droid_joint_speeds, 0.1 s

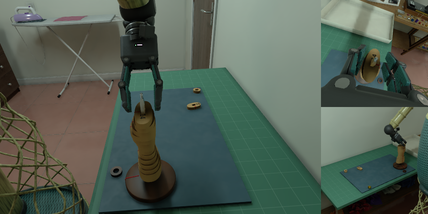R joints 115 23 38 113 92 89 -9, 637 -246 265, -4 -71 -70, -100 4 1, 52. Torso joints 819. Camera 653 -638 498, 5 84 -54, 99 -9 -5

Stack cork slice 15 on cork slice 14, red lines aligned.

[0.12, -0.19, 0.24, 0.03, 0.07, 0.12, -0.17, 0.54, -0.013]
